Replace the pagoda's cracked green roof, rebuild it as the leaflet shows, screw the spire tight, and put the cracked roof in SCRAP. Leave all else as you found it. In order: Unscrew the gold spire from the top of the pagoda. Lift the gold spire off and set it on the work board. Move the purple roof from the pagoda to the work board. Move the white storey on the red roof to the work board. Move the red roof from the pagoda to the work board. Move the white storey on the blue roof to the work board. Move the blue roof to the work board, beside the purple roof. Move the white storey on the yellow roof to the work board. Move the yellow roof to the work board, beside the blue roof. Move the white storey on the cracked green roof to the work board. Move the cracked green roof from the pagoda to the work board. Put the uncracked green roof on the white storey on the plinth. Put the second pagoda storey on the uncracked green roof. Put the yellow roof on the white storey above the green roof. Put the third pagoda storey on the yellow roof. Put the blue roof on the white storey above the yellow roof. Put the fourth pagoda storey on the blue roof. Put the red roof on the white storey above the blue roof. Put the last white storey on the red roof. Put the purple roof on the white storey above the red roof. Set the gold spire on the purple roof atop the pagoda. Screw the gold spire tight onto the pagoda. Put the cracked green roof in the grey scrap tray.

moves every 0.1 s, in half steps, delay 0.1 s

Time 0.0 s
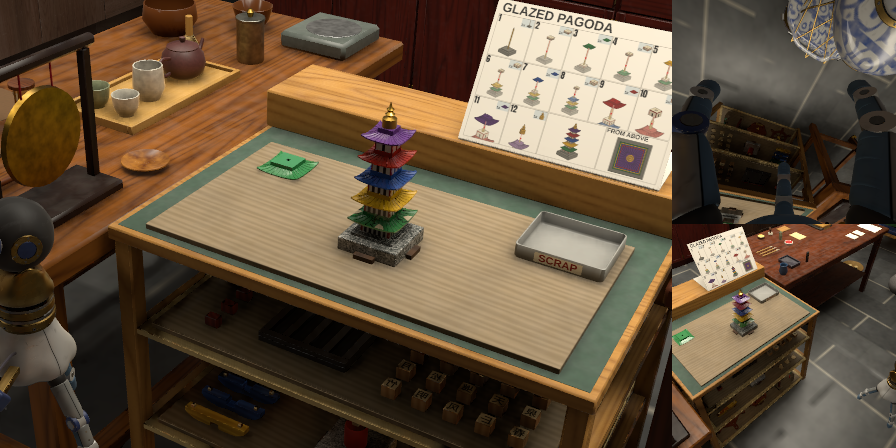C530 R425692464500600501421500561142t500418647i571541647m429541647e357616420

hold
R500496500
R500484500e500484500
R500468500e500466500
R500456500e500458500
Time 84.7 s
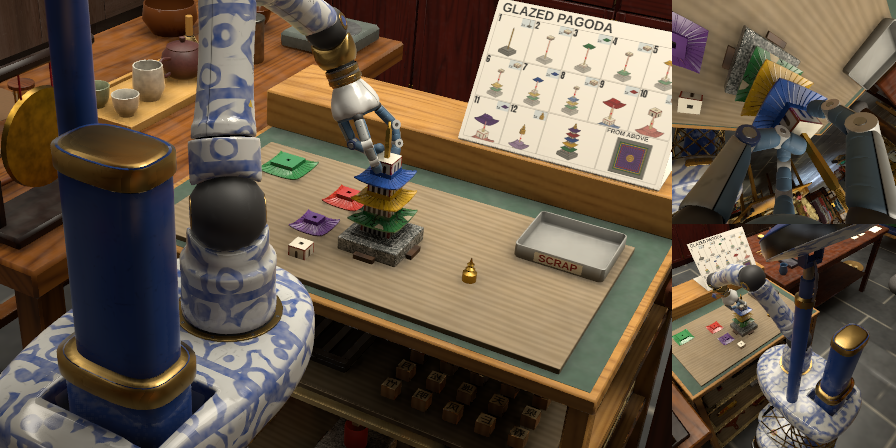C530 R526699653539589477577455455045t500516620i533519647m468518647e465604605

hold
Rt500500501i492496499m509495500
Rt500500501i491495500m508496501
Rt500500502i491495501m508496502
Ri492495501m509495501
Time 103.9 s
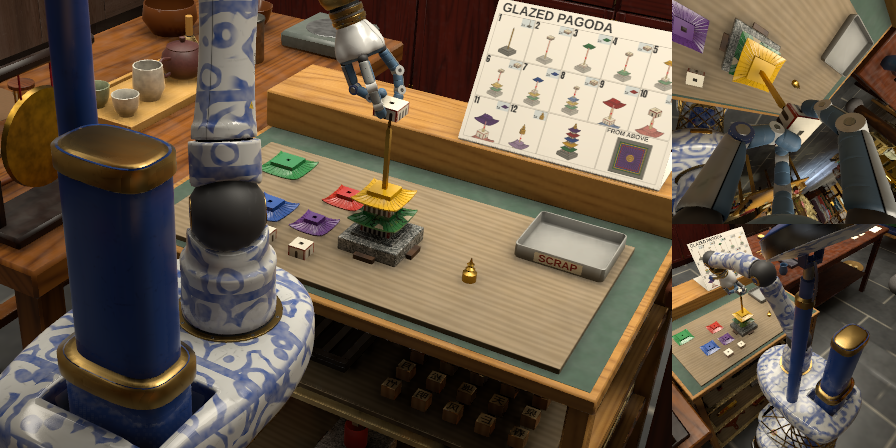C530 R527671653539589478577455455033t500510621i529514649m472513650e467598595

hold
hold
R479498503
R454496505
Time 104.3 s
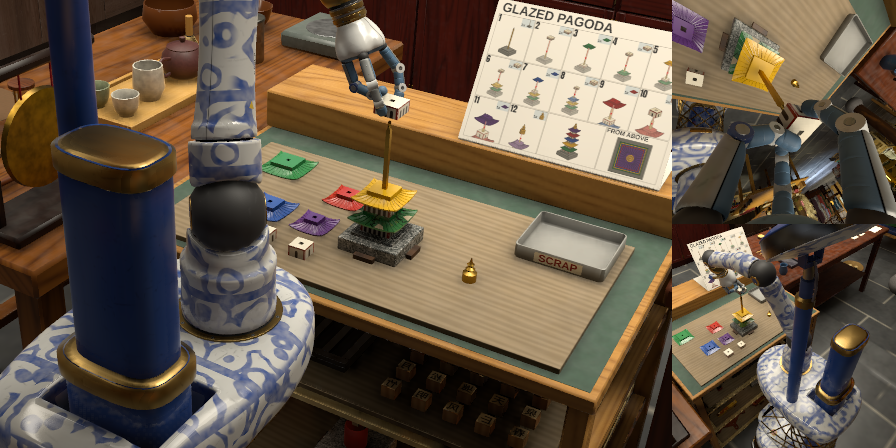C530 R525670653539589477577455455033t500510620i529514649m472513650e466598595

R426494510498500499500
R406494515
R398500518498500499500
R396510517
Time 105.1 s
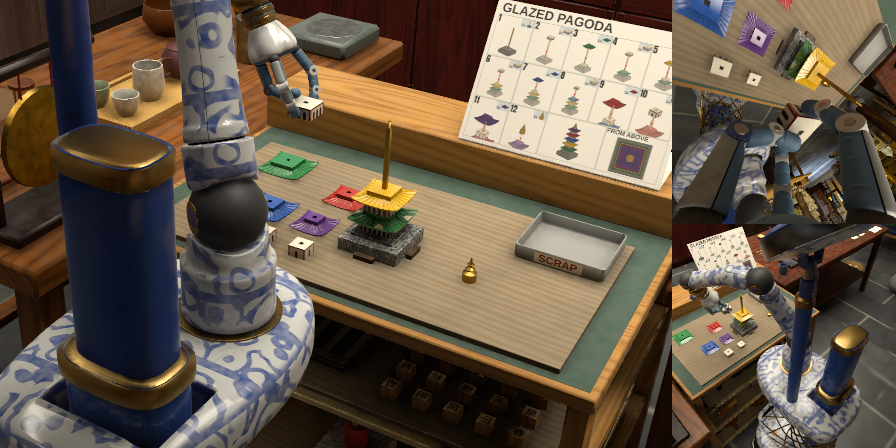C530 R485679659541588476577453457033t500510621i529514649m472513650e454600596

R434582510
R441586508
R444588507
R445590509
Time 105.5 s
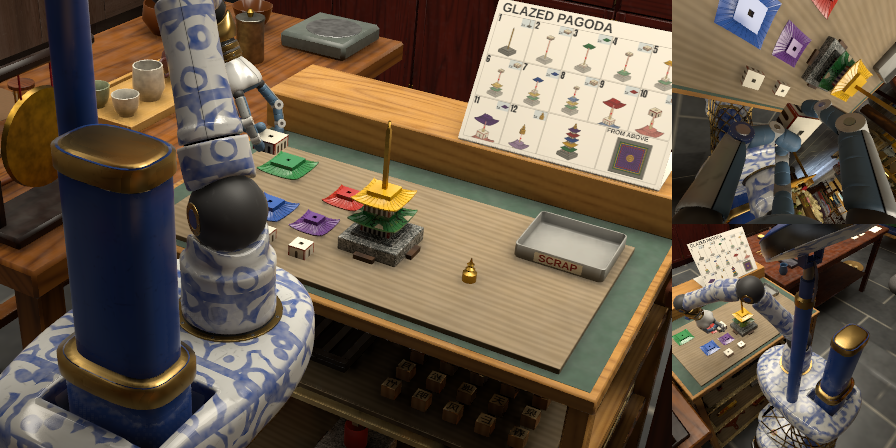C530 R471698660541588476577452457033t500510621i529514649m472513650e446606603

R445590509
R445590509
R445588509
R447588510
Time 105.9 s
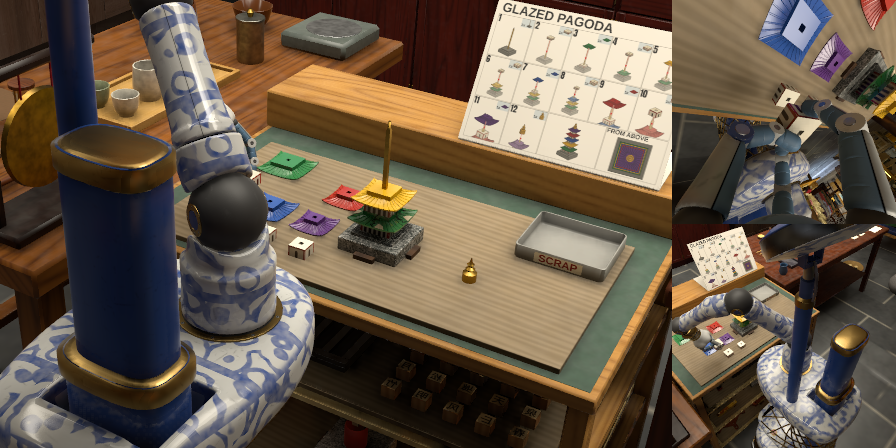C530 R459718662541588475577452457033t500510620i529514649m472513650e438616611

R457588508
R471580504
R486560501
R494538500
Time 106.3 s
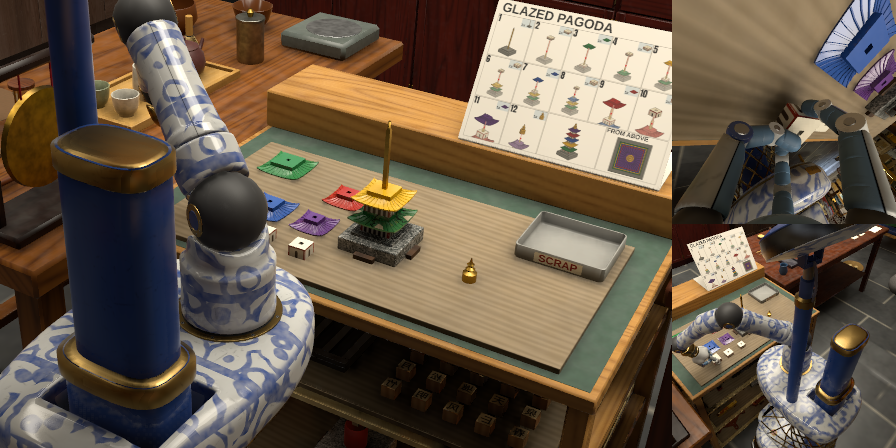C530 R452736663541588475577453457033t500510621i529514649m472513650e432627617

R500518500
hold
hold
Ri508504500m492504500
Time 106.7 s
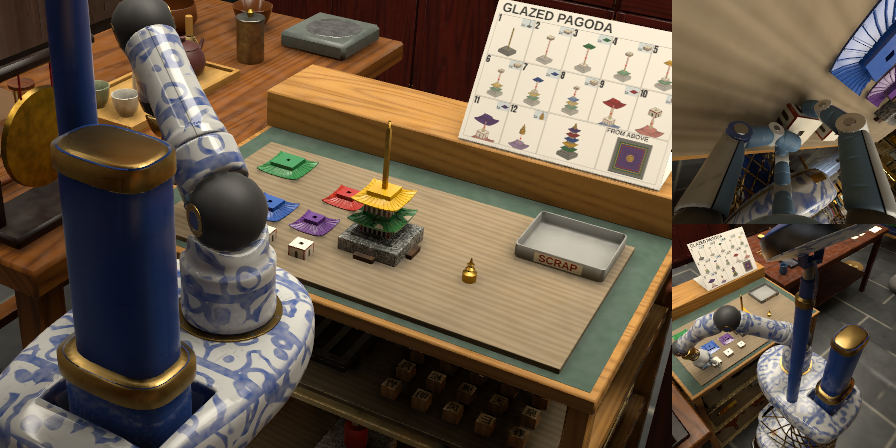C530 R451738663540588476577453457033t500510621i529514649m472513650e432628618

Ri511506500m489506500
Ri511506500m489507500
Ri507505499m493505499
Ri500502498m500502498
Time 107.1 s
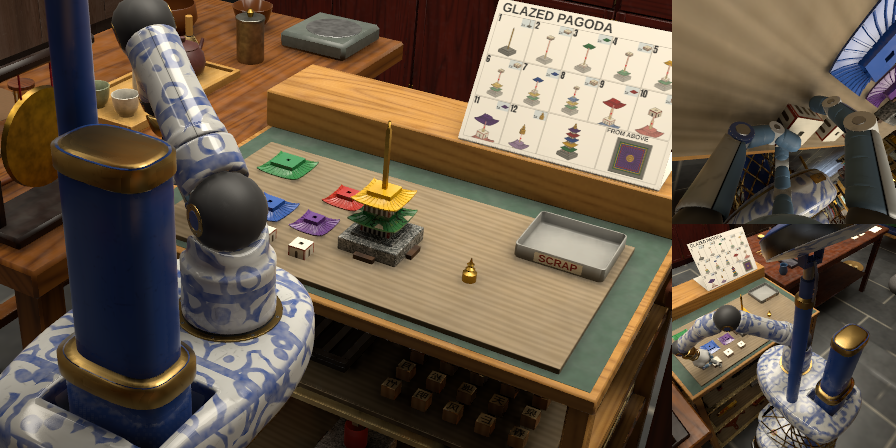C530 R452738663540588476577453457049t500510621i539520649m461519649e432628618

Ri497501498
Rm503501498
Ri498500499
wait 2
R500480500
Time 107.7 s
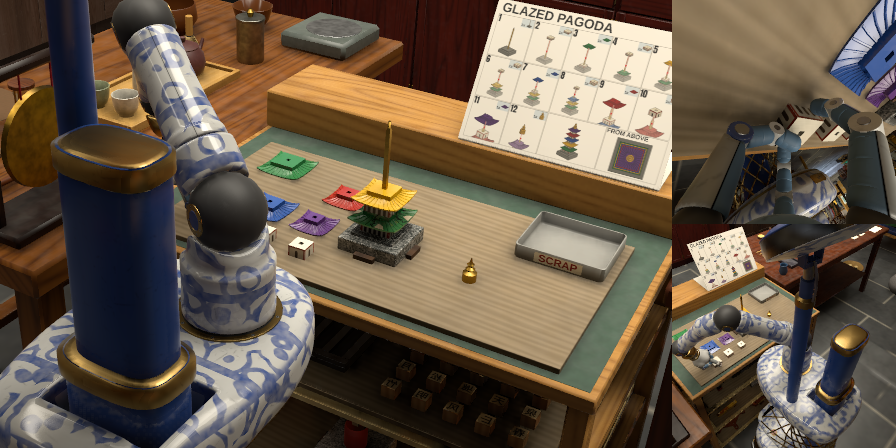C530 R452738663540588476577453457045t500510620i536520647m464521647e432628618

R503460500
R518440500
R538428501
R564438499
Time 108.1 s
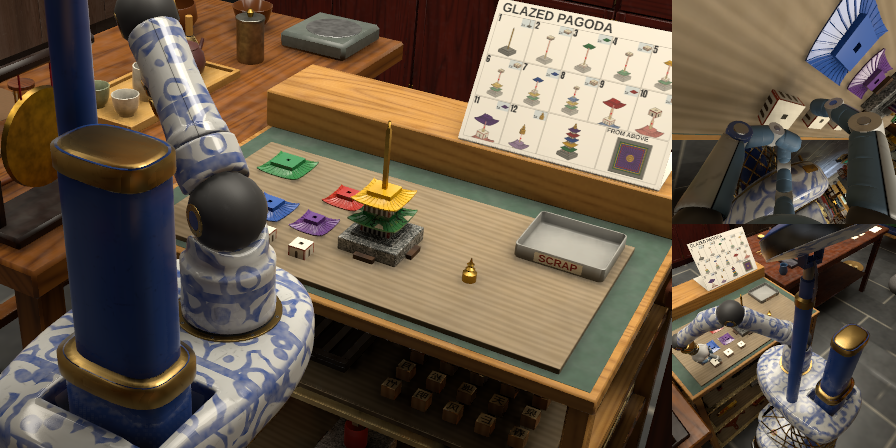C530 R454728663540589476577453457045t500510620i536520647m464521647e434623615

R584454498500502500500
R591462501
R592462502
R592462500
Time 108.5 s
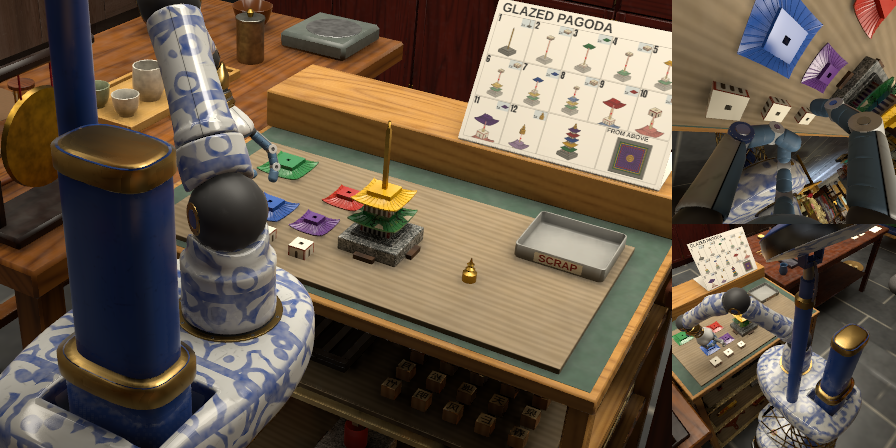C530 R475716664539589476577454456045t500510621i536520647m464521647e445614612

R592462500501500498500
R592462500
R592462500500500500500
R593468495502500501500
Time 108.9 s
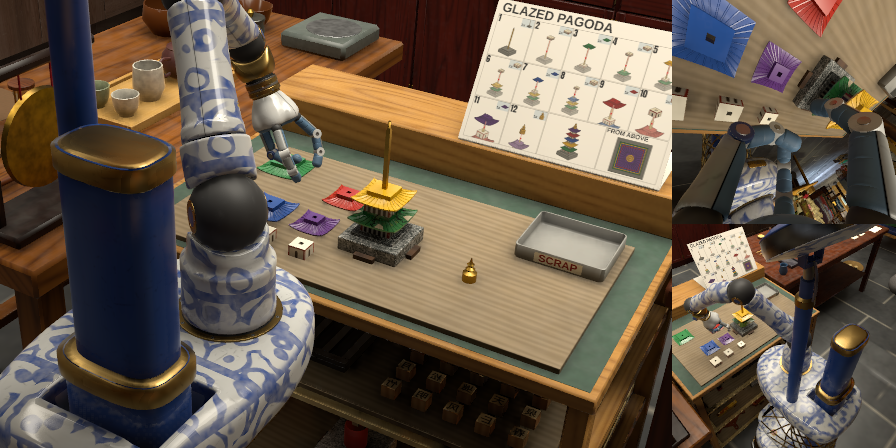C530 R493709664540589477577454456045t500510620i536520647m464521647e452611611

R593476487
R590486471
R586500460
R577516458
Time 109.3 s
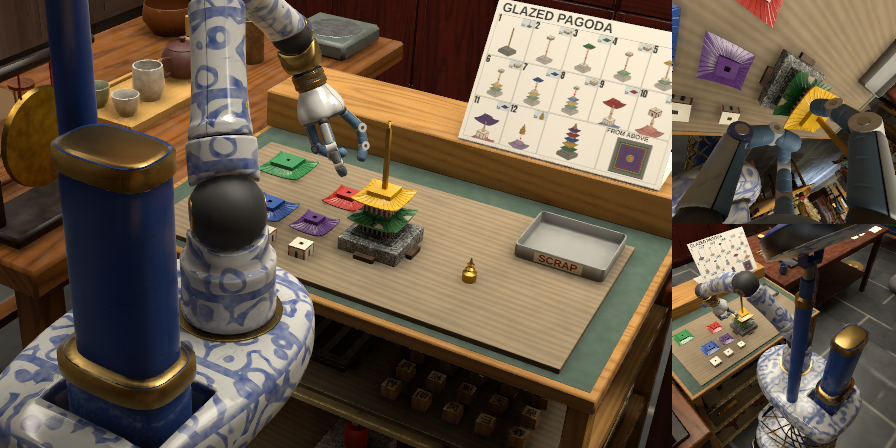C530 R516705659539589477577455456045t500510620i536520647m464521647e462608609

R564526462
R540532474
R520530486
R507518495
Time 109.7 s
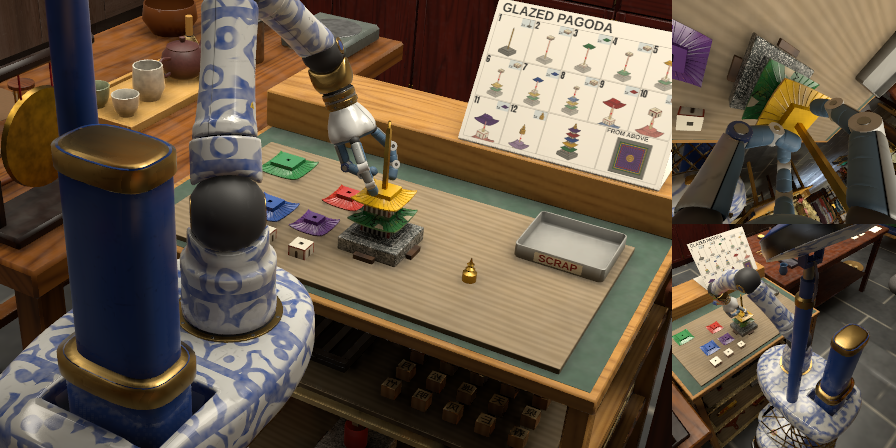C530 R526711653539589477577455456045t500510620i536520647m464521647e466608610

R501506498
hold
hold
Ri491495500m508495500
Rm509494501
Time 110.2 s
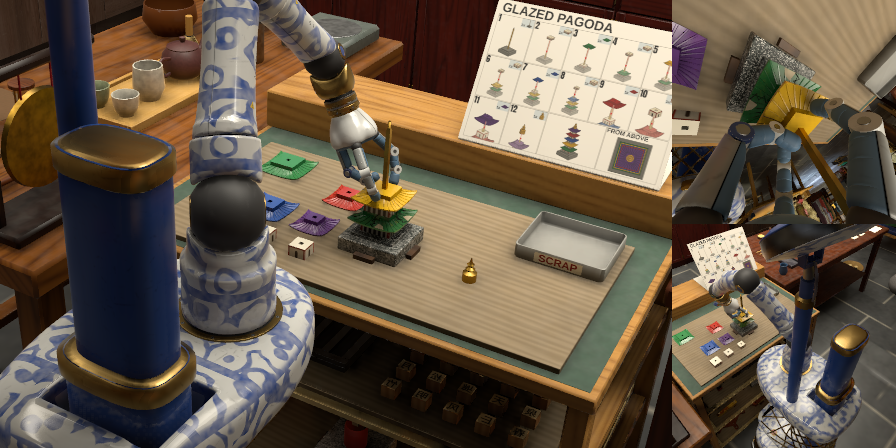C530 R526712653539589477577455455045t500510621i535520647m464521647e466609611

Ri490495500m509495500
Ri491495500m510495500
Ri490495500m511494499
Ri489495499
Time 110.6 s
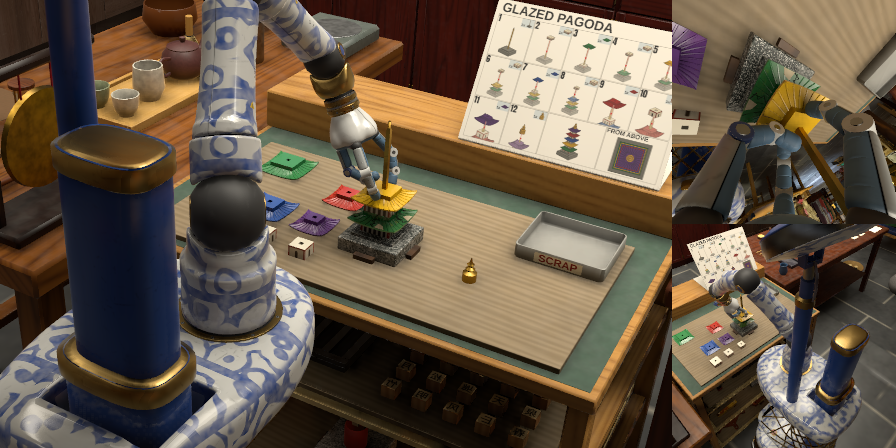C530 R526712653540589477577454455037t500510620i531517648m470517648e466609611

Rm511495498
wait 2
R501500498i489495498
R504492498
R504470498
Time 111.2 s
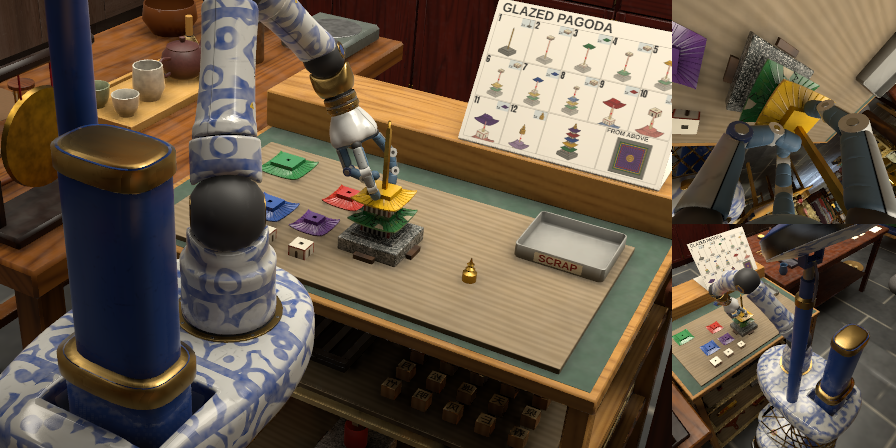C530 R526712653540589477577454456036t500510620i530516649m470516649e466609611

R501444498
R500422500
R500410500
R500406500
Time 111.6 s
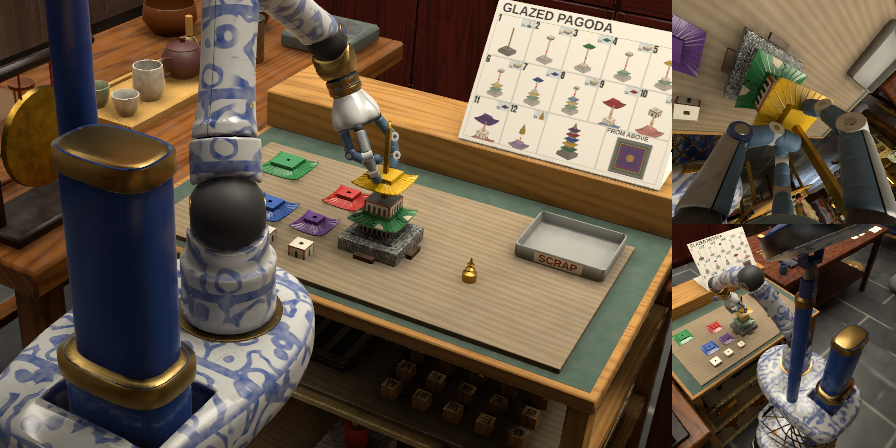C530 R527701653539589478577455456034t500510621i530513649m470513649e467605606

R502406501
R502408501
R500414500
R500432500
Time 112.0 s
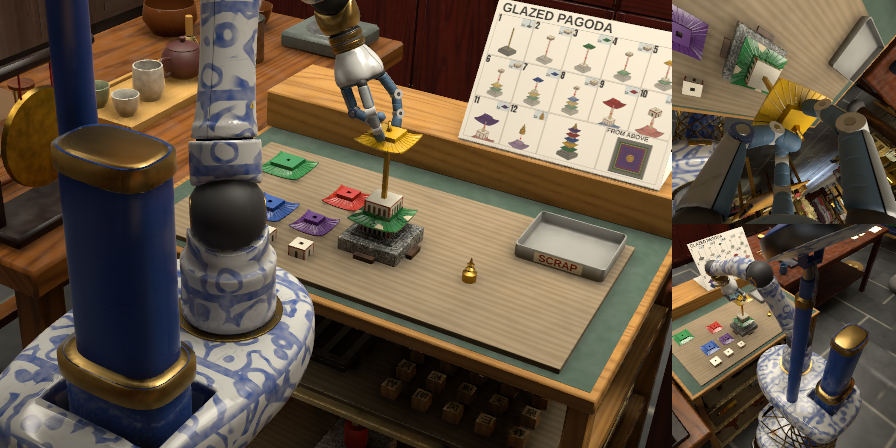C530 R527680653539589478577455455034t500510621i530513649m470513649e467599597

R500454500
R500478500
R500492500
hold
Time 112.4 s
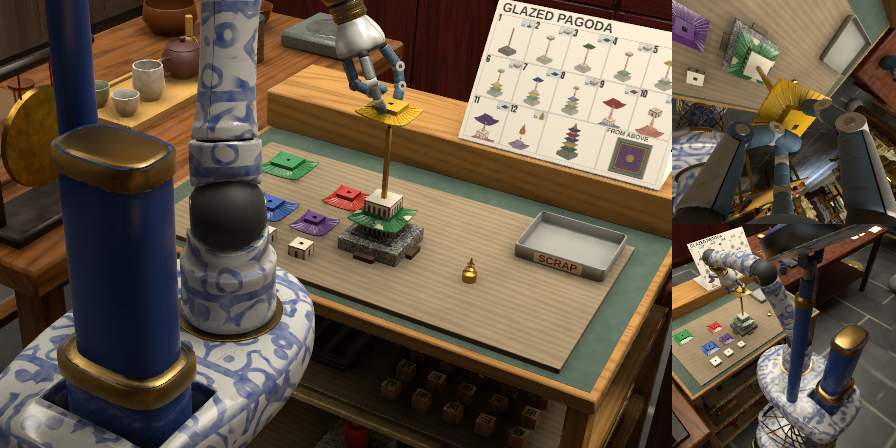C530 R527669653539589478577455456034t500510620i530513649m470513649e468598595

hold
R484498510
R463496521498502499500
R440494536
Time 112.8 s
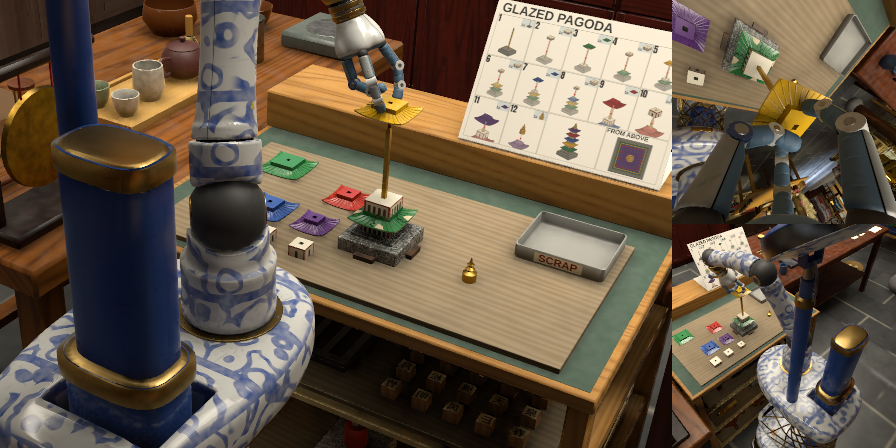C530 R525669654539589478577455455034t500510620i530513649m470513649e467598595

R421494546498500499500
R412498551
R411506553497500497500
R413518552
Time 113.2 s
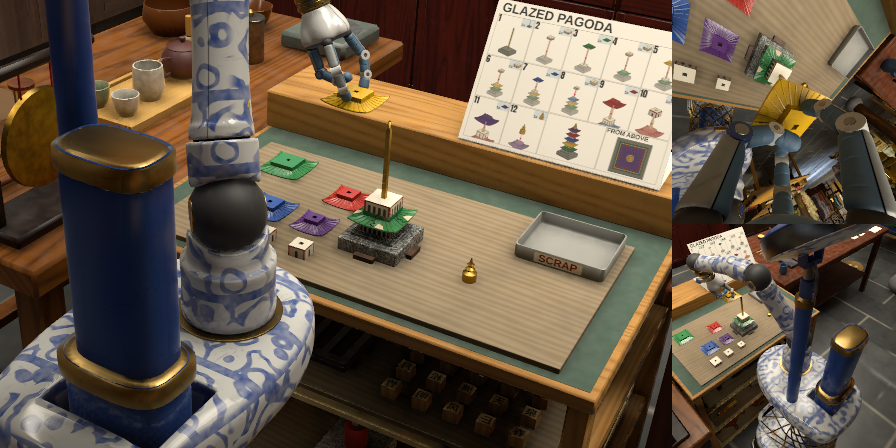C530 R507668664540588476576453456034t500510621i530513649m470513649e460603602

R418532551500500497500
R423546545
R428556541
R435568539
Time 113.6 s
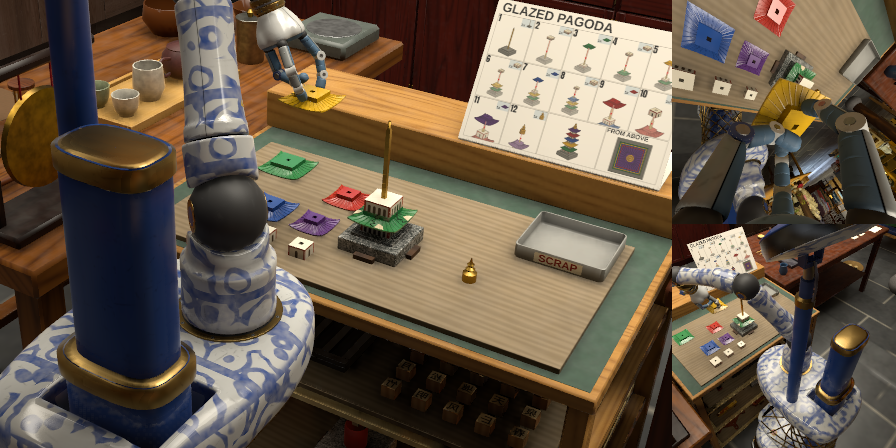C530 R491675673542587475576451456034t500510621i530513649m470513649e455608609

R440576536
R443578533
R443578533
R443580533
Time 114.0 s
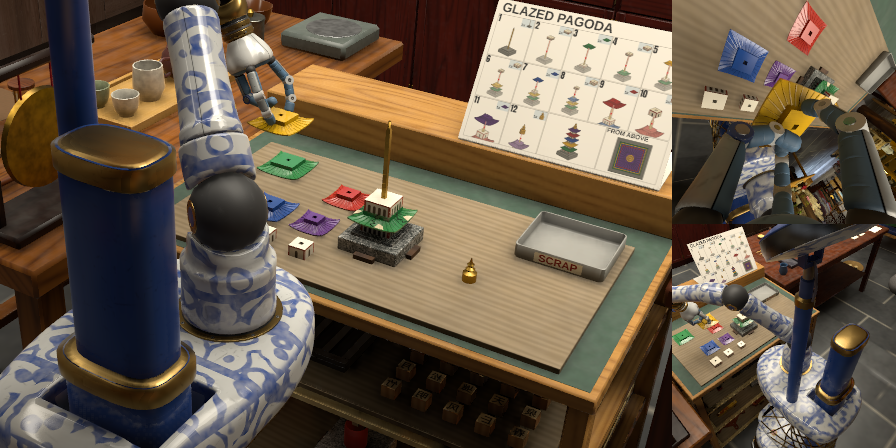C530 R477691681542587475576451456034t500510620i530513649m470513649e448618617

R446580533
R446580533
R446580533
R445580534
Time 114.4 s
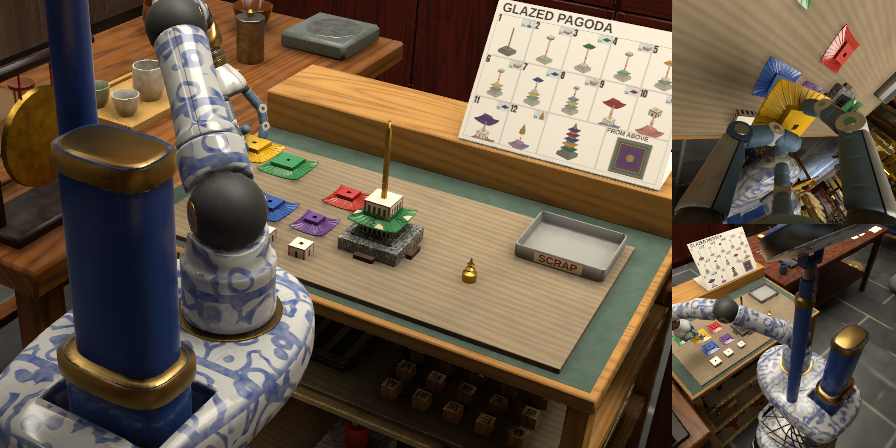C530 R462712689542587475575451456034t500510620i530513649m470513649e442637628

R446580533
R458578525
R472574518
R487556510
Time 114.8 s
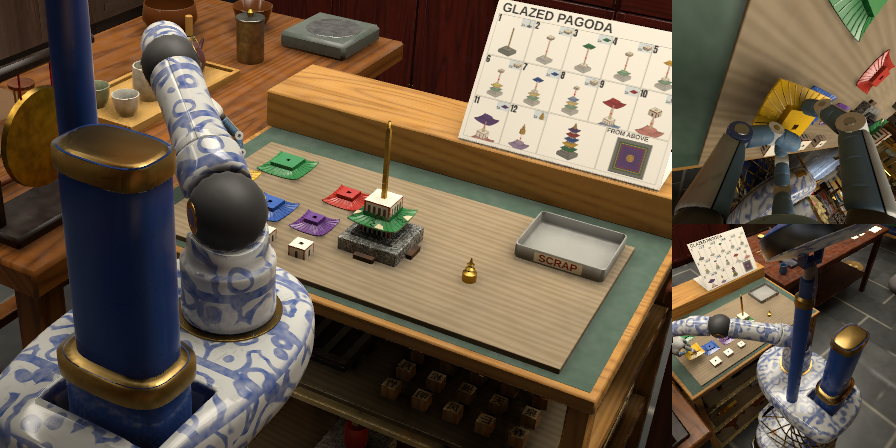C530 R452729695542587475576451456034t500510621i530513649m470513649e439655634

R497536503
R500514500
R500502500
hold
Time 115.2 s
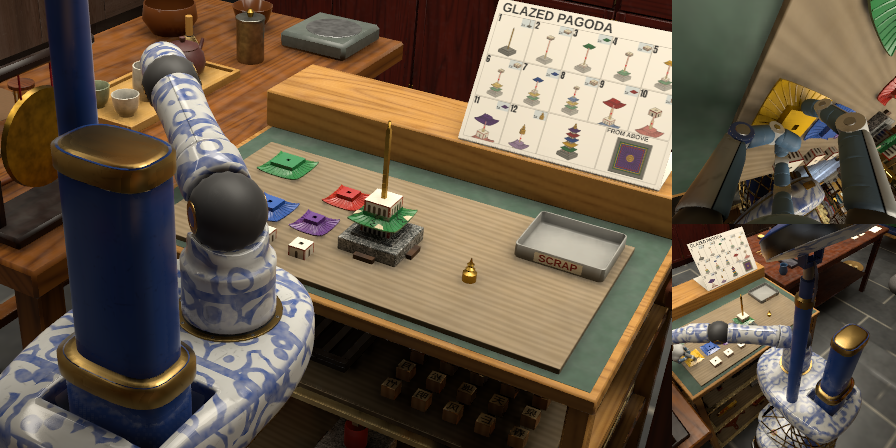C530 R451736696542587475576452456034t500510621i530513649m470513649e439658634

hold
Ri511507500m489507500
hold
Ri512507500m488507500
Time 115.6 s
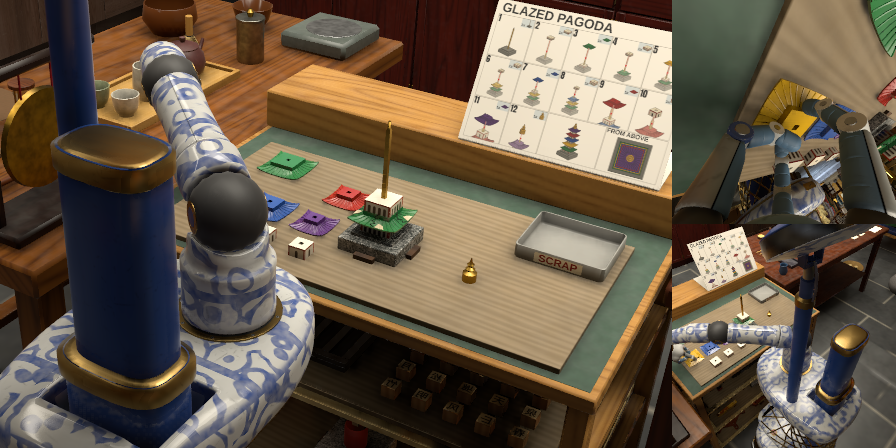C530 R451736696542588476576452456039t500510620i532515649m467515649e439658634

Ri507505499m493505499
Ri500502498m500502498
Ri497501498m503501498
hold
Ri498500499
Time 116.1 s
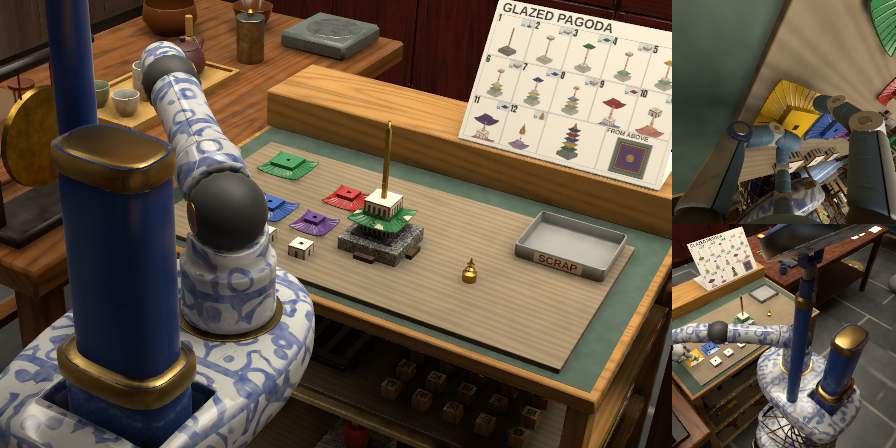C530 R451736696542588476576452456049t500510620i538521648m462521647e439658634

hold
hold
hold
hold
R500480500
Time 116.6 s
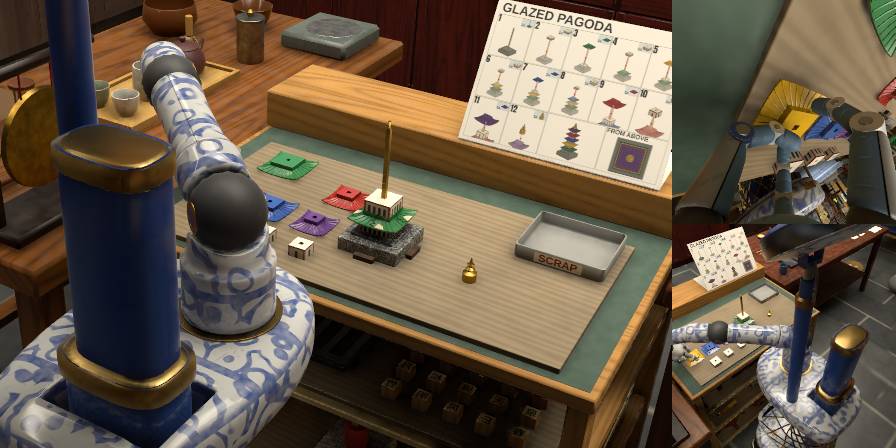C530 R451736696542588476576452456048t500510621i537521647m462521647e439658634

R504458498
R523440485
R545432472
R566446459
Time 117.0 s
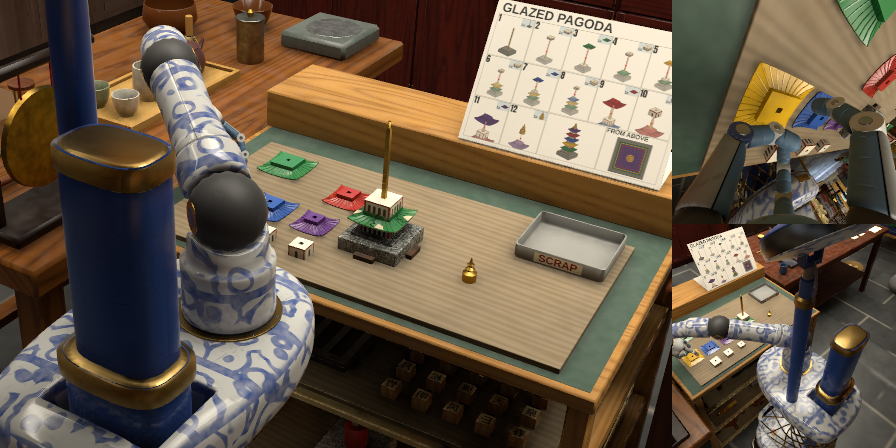C530 R456725693542588476576452456048t500510620i537521647m462521647e440645631

R583466452500500503500
R589476447
R591476446
R589476447
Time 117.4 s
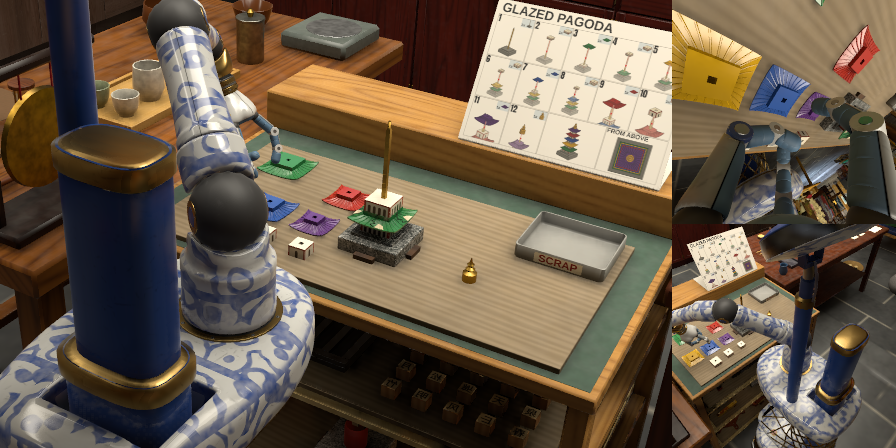C530 R472719684540588476577453456048t500510620i537521647m462521647e444631625

R589476447500500500500
R589476447
R591478446500502500500
R589480447502500501500
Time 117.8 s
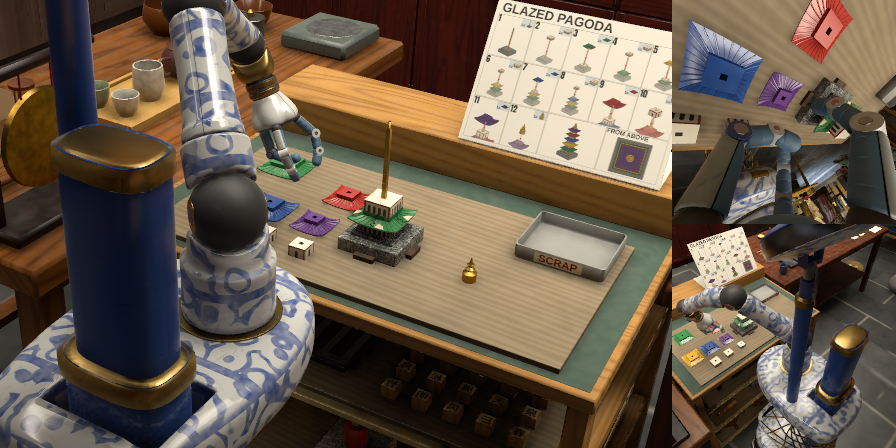C530 R495714671540589477577454455048t500510621i537521647m462521647e453617617

R589484447
R588492446
R588502446
R581514451
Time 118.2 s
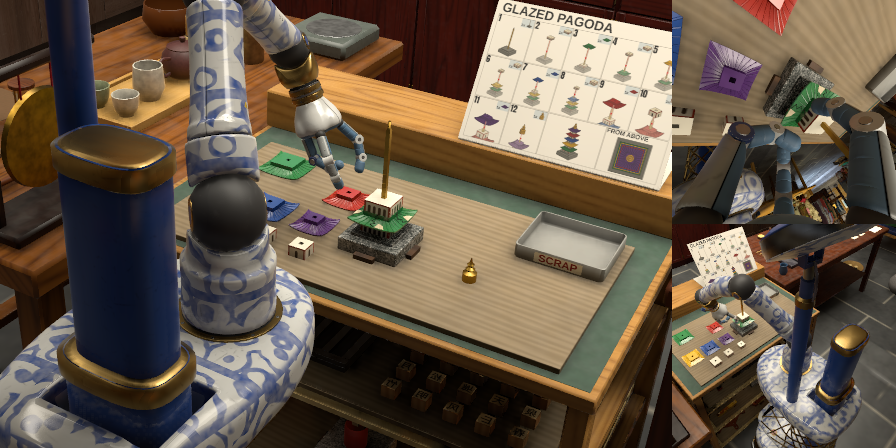C530 R512712661539589478577455455048t500510621i537521647m462521647e459612613

R568526458
R545532472
R523532485
R508520494
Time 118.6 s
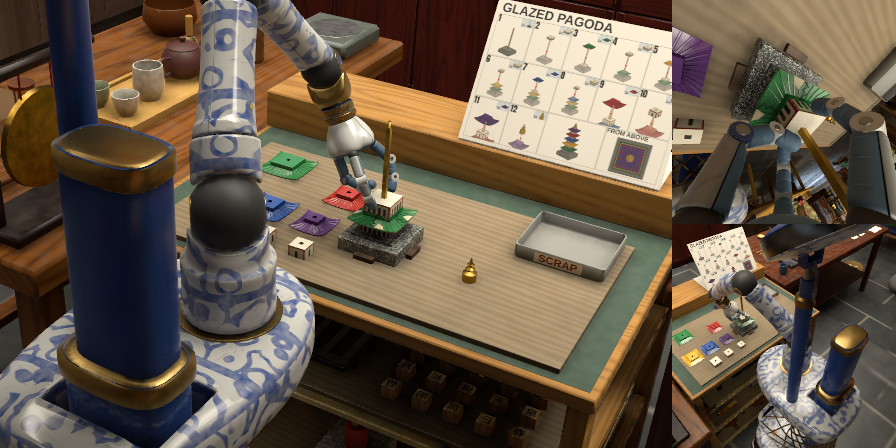C530 R526719653539589477577454455048t500510620i537521647m462521647e466612615

R501506498500500500500
R501502498
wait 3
Ri489494500m511494500
hold
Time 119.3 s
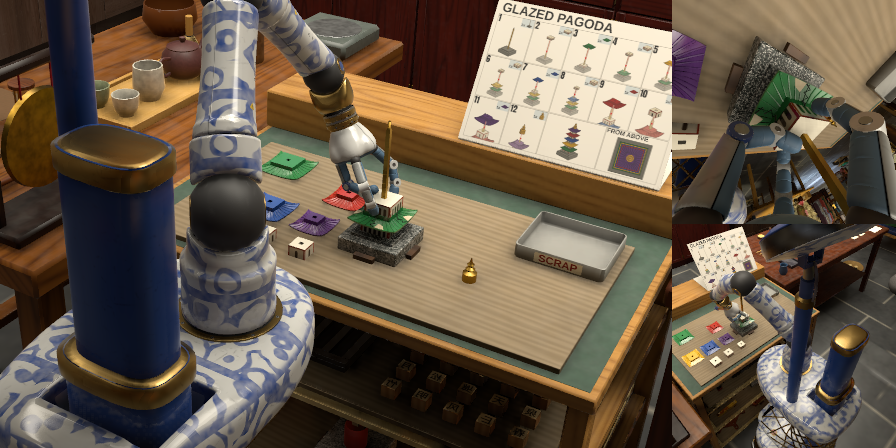C530 R526719653540589477577454455049t500511619i537521647m462521647e466612615

Ri489494500m511494500
Ri488494499m512494499
Rm513494498
Ri488494498
Rm512495497
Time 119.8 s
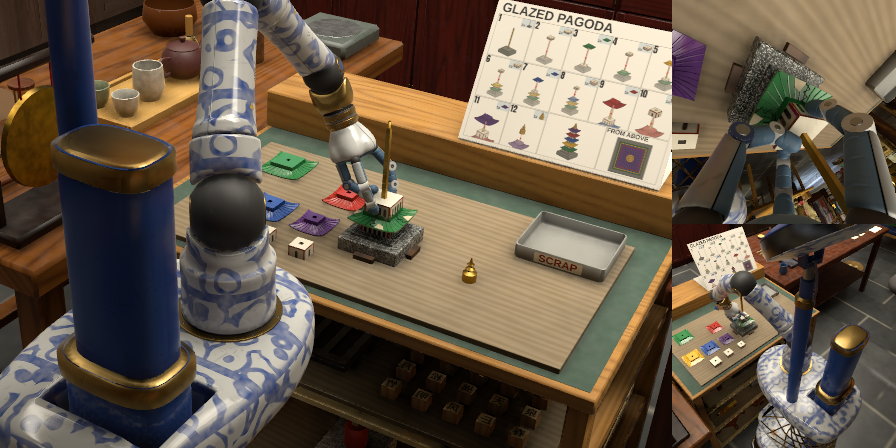C530 R526719653540589477577454455038t500510620i532517649m469517649e466612615

Ri488495497m512496497
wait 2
R501492498
R504476498
R504448498t500501499i488497497m512498497
R500424500i488499497
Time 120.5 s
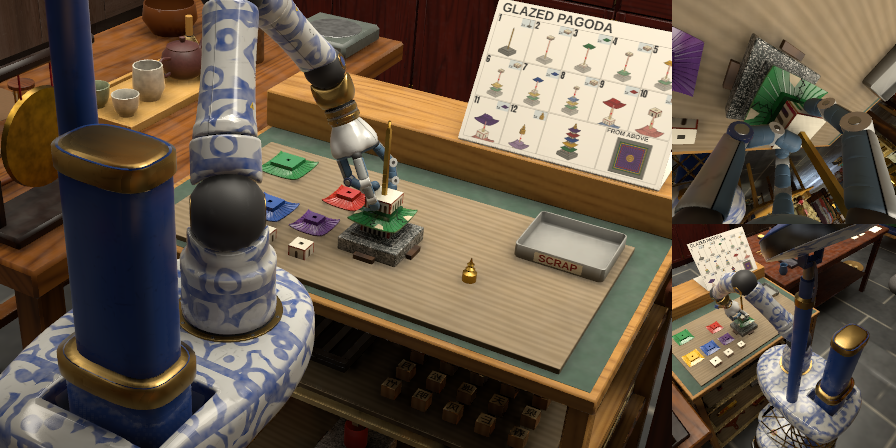C530 R527713653539589477577455455037t500510620i532515648m469515648e466610612

R500412500
R502406501
R502402501
R500402500i489499498
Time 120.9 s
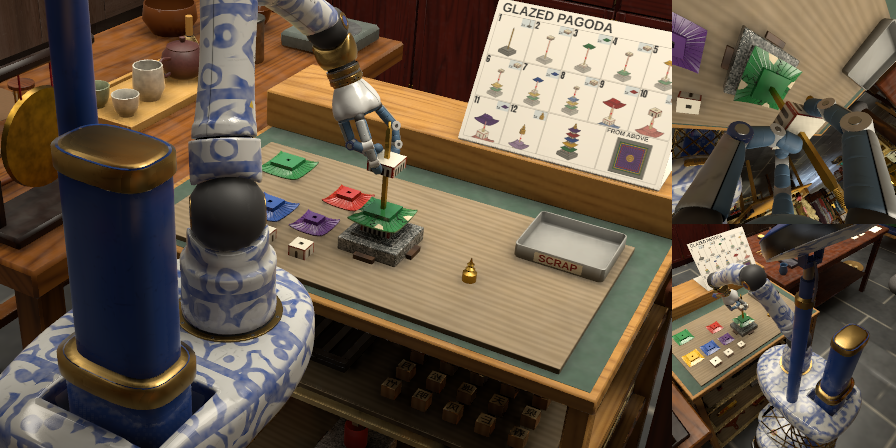C530 R527693653539589478577455455038t500511619i532515648m469515648e466602602

R500404500
R502410501
R502430501
R500452500t500502499
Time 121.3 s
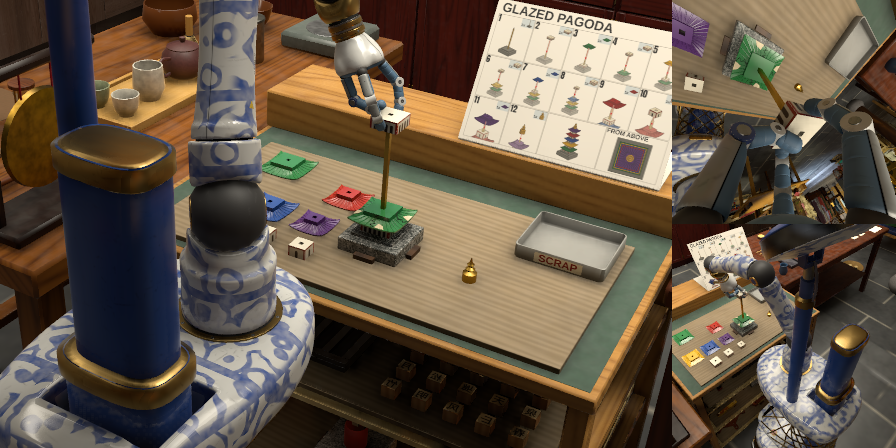C530 R527674653539589478577455455038t500511619i532515649m469515648e467599596

R500476500t500503498
Rt500504498
Rt500503498
hold
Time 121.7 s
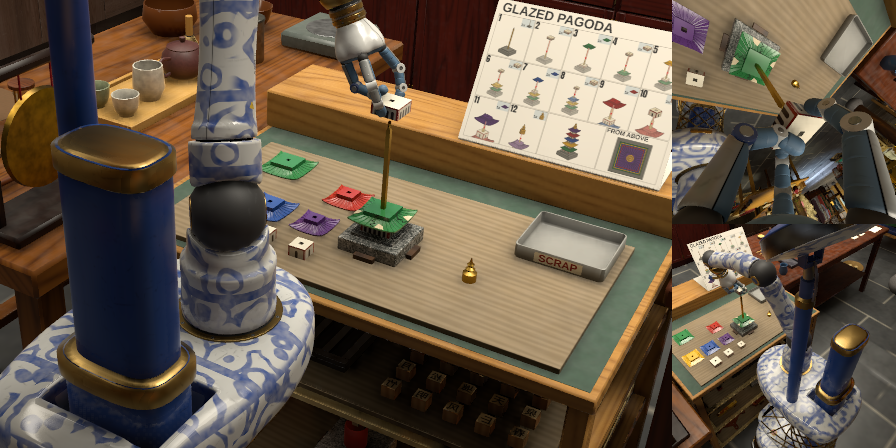C530 R527671653539589478577455455040t500514617i532515649m469515648e467598595

R497498500
R480498504
R457496511
R428494517498500499500
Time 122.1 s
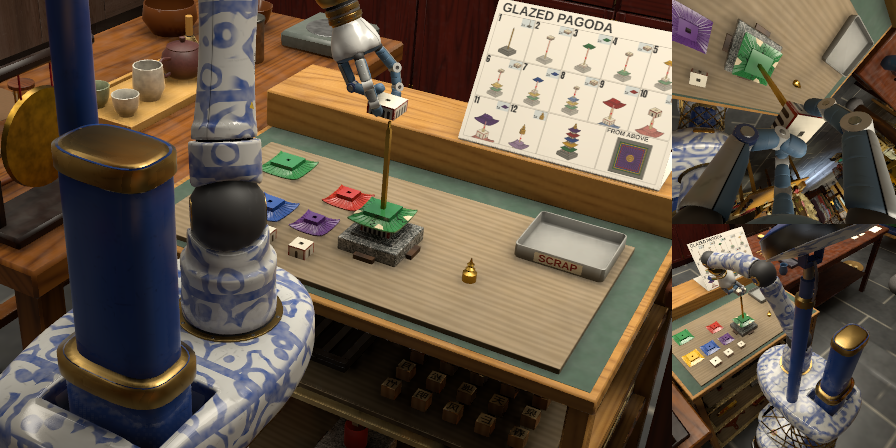C530 R524671654539589477577455455041t500516616i532515649m469515648e467598595

R407492523
R397498525500498497500
R396508524
R398522524498500499500
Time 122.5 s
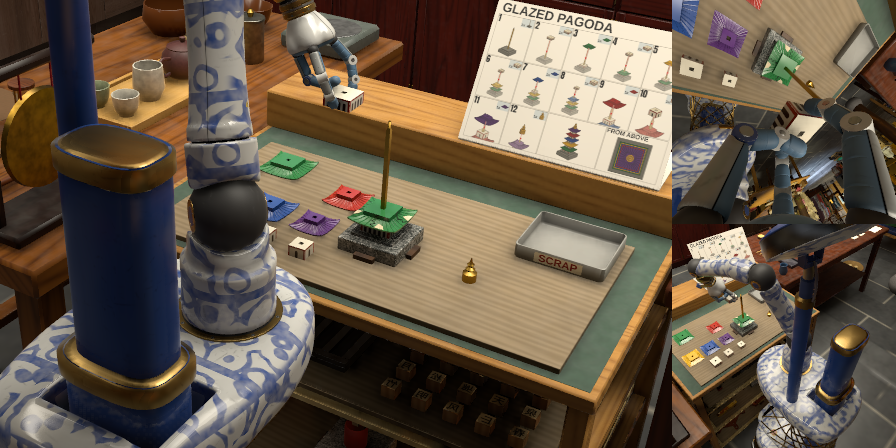C530 R500671659541588478577453456041t500516616i532515649m469515648e459599595

R401534524
R407548523
R414558521
R421568519
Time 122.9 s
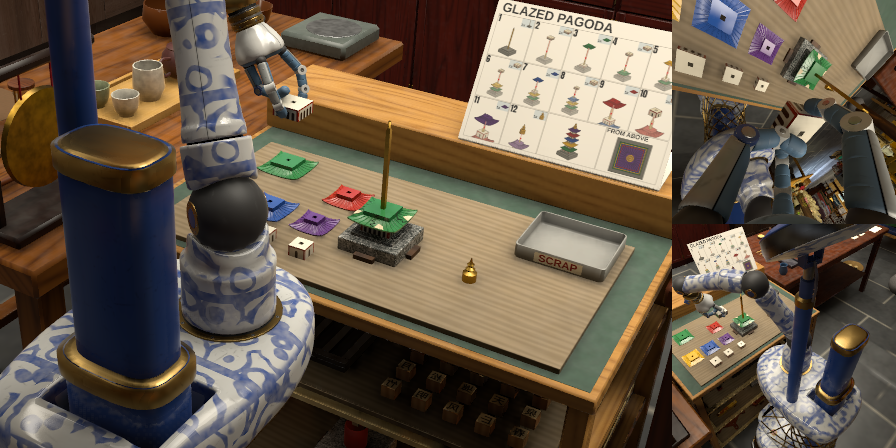C530 R479681663542588477576452456041t500516616i532515649m469515648e451603600

R426576519
R430578517
R428578517
R428576517
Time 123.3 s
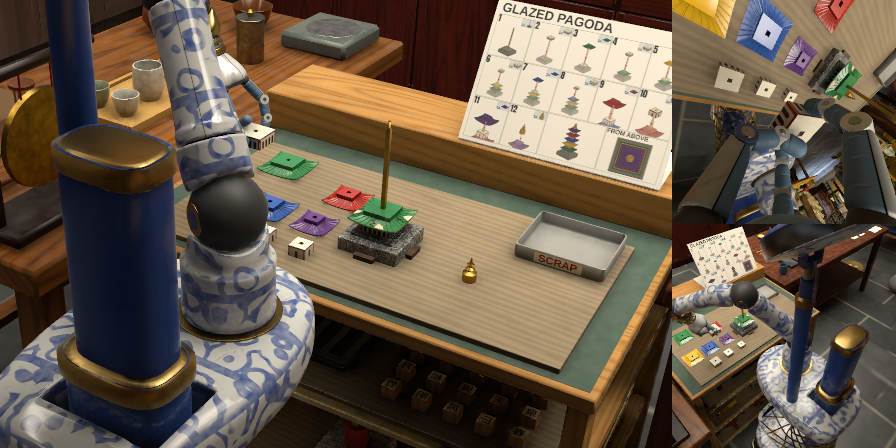C530 R463698667542588476576452457041t500516616i532515649m469515648e443611607

R429576518
R430578517
R428578517
R428578517
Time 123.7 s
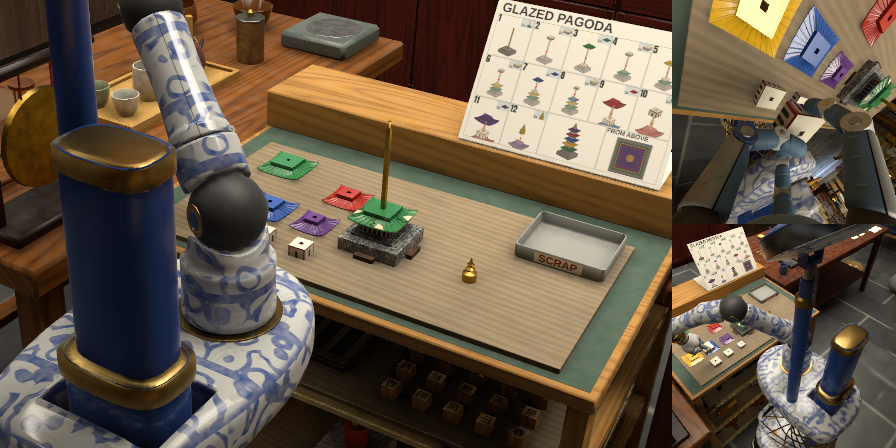C530 R449714670542588476576452457041t500516616i532515649m469515648e436619613

R433578517
R443578515
R460574510
R479558506
